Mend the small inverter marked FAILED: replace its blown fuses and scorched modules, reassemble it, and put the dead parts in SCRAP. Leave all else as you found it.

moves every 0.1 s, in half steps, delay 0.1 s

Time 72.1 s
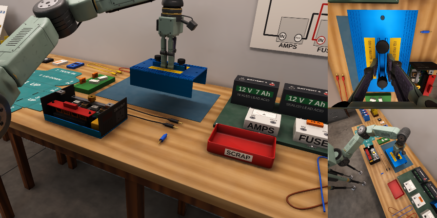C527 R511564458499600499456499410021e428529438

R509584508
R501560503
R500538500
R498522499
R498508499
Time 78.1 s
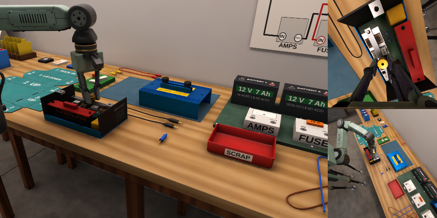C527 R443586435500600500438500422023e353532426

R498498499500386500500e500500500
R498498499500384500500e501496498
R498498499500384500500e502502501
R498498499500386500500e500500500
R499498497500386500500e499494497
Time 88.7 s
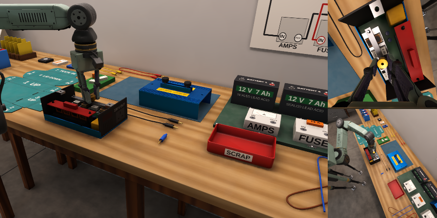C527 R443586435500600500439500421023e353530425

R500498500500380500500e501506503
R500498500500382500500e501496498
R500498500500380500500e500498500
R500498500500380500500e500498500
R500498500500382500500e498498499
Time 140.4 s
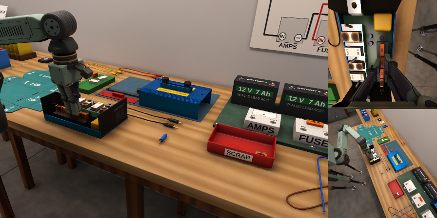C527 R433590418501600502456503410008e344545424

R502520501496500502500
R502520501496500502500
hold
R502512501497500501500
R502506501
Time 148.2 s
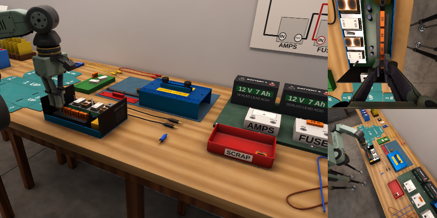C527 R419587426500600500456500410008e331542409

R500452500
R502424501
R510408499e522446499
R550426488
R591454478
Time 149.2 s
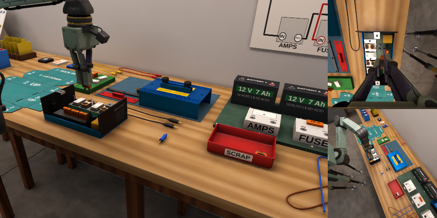C527 R448565418499600500457499410008e361522426

R619502470501498498500e634512557
R621502471e632508541
R623502472e638516531
R618502472e630510514
R621502471e624498496
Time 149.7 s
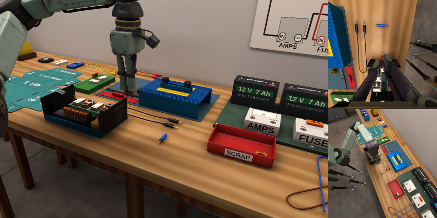C527 R484565409499600500457499410008e405524439

R622502469
R621502471499498497500
R623502472
R623502472
R621502471
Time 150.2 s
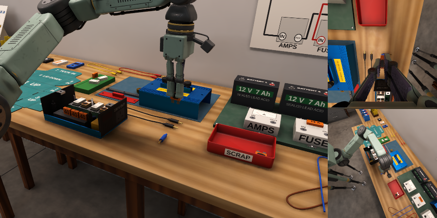C527 R517565400499600499458498409008e438522430

R618502472502498497500
R618504472
R621508471
R614526474
R602546478
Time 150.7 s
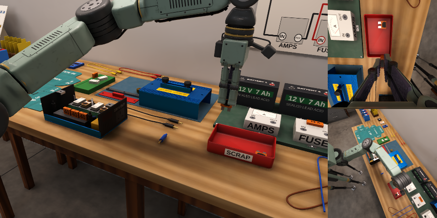C527 R549566391499600499459499409008e467527410

R569566486
R535572493501498498500
R514548499
hold
hold
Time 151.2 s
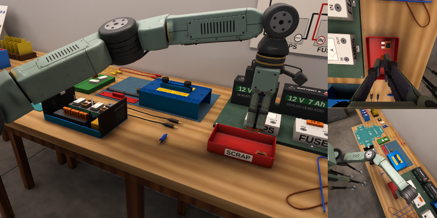C527 R562580388500600499460499408008e475535405

hold
R502520501502502501500
R502540501
R501548498500502500500
R500544500
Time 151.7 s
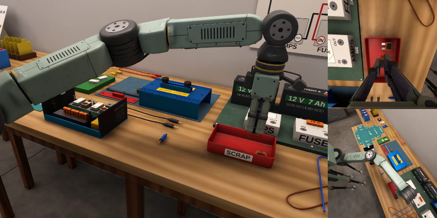C527 R563585388500600500459500409008e475538406

R499538502
R501528503
R500516500
hold
hold
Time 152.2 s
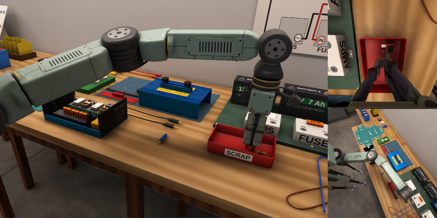C527 R562593388500600500459500409008e475540408

hold
R500498500500500500518
hold
hold
hold
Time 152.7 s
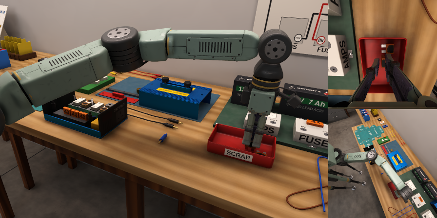C527 R562593388500600500459500409023e475540408

hold
hold
R500484500
R500454500500498500500
R492424505500492500500
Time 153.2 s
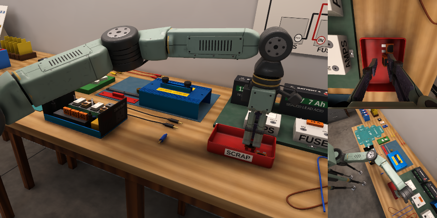C527 R562588388500600500459500409026e475538407

R481406516500480500500
R458418538500472500500
R431452563500470500500
R410480581500470500500
R407496583499474502500
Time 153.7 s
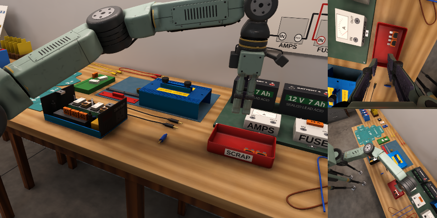C527 R548571401501600500482501402026e461528417

R408500582499474502500
R405502582499474502500
R403502586499474502500
R403502586499474502500
R407500583499474502497e406504539
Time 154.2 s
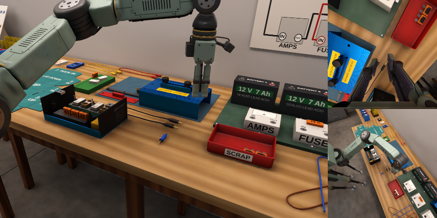C527 R523571424501600500507500400026e434525433

R407500583499474502500e407508532
R403502586499472502500e405504524
R408502582499474502500
R407500583501474503500
R406500585502474501500
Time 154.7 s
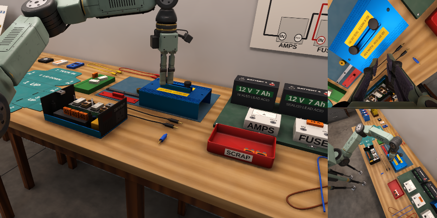C527 R497571448500600500532500405023e409526440

R408500582500474500500
R408500582499474502500
R407500583499474502500
R408502582502474501500
R408500582502474501500
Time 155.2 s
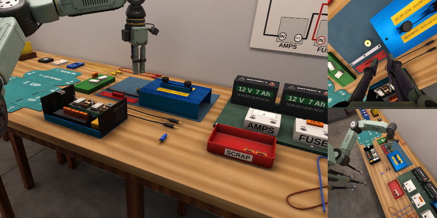C527 R472571471500600500554500416023e389527439

R405500582502474501500
R404500584500474500497
R409500583500474500497
R406500585501474503500
R407500583501474503500
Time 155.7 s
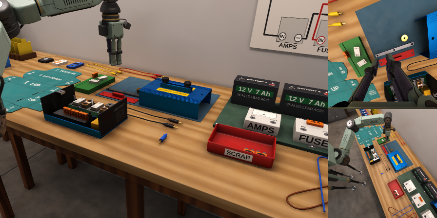C527 R447571494500600500573500432020e379529438

R408506582502472501500
R408518582502470501500
R426536567502472501500
R451556545502476501500
R478550521502484501500
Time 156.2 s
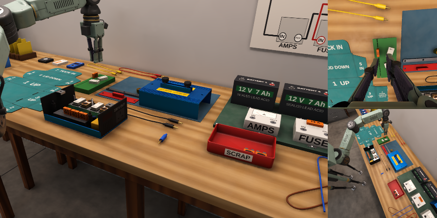C527 R426578513500600499588500453020e377535439

R492526509502492501500
hold
hold
R501500498500500500500
R500510500
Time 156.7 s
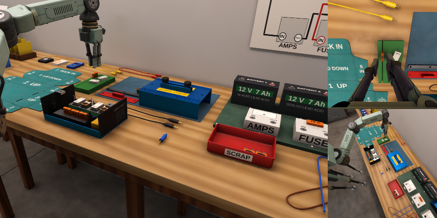C527 R425582514500600500590500456020e376536440

R500528500500502500500
R500540500
R501540498
R501530498
R502522501
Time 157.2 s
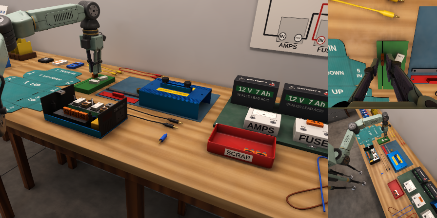C527 R425590514500600500589500455020e374540440

R500514500
R500506500
hold
R500500500500500500480
hold
hold
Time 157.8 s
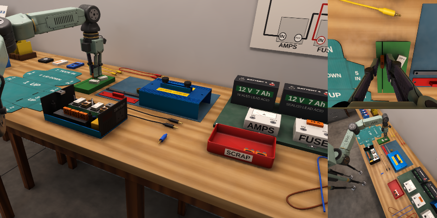C527 R425592514500600500589500455018e374541440

hold
hold
hold
hold
hold
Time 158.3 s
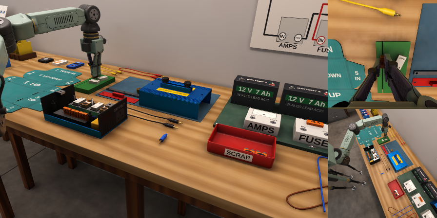C527 R425592514500600500589500455008e374541440

hold
hold
R500474500
R500446500500504500500
R500418500500516500500
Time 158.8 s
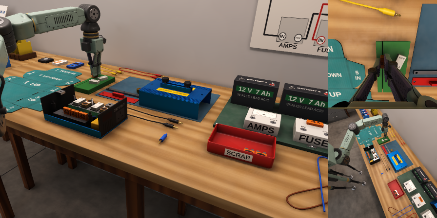C527 R425589514500600500589500455008e375538440

R501404494500530500500
R499408464500544500500
R496428430500552500500
R494456403500552500500
R494484388497548501500
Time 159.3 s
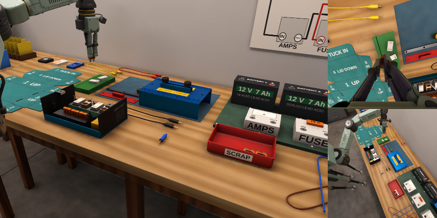C527 R424566504500600501567501426008e368528433

R494498379497546501500
R495502382496544500500
R495502382496544500500
R493502381496544500500
R494502379497544501500
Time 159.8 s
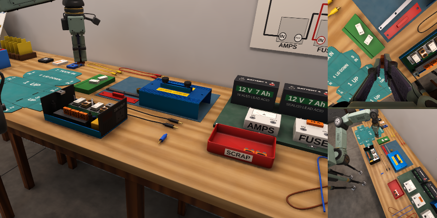C527 R422565472500600501530501405008e349527420

R494502379497544501500
R493502381496544500500
R495506382497544498500
R495520386498548499500e464526471
R495536394497552501500e467514466
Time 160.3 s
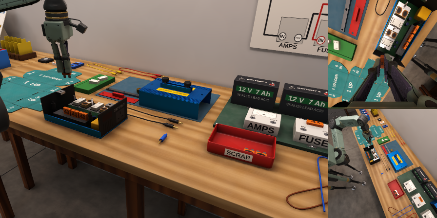C527 R420566440500600502488502401008e337532411

R497554425497546501500e475524480
R498562457497538501500e484540500
R500542484496522500500
R500514496
hold
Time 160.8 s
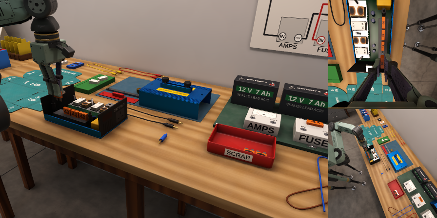C527 R419578426500600500456500410008e333538409

hold
R499522497504500498500
R498542496507500497500
R498542499507500497500
R500532500
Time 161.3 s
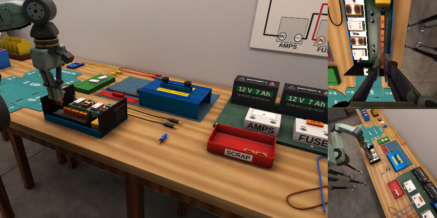C527 R419583425501600503456503410008e331542408

R500526500
R502520501
R500512500
R500506500
hold
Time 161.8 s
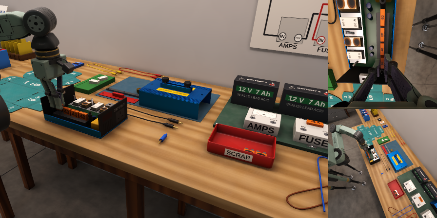C527 R419588425502600504456504410008e330545408

hold
R502510501
R502516501
R502518501
R502522501497500501500
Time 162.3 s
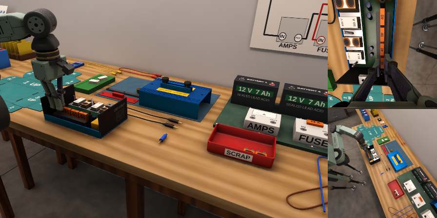C527 R419589426502600504456504410008e330545408

R502524501496500502500
R502524501496500502500
R502520501497500501500
R502518501497500501500
R502512501
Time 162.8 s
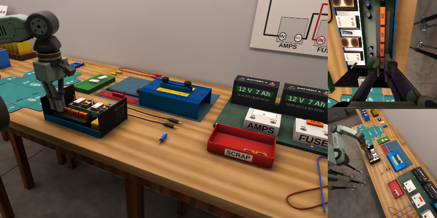C527 R419590426500600501456501410008e331545409

R500504500
R500500500
R500498500
R500496500
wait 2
R500496500500498500514
hold
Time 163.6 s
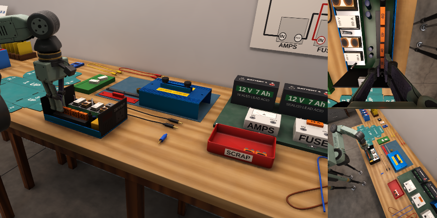C527 R419590426500600501456501410008e331545409

hold
hold
hold
hold
R500488500
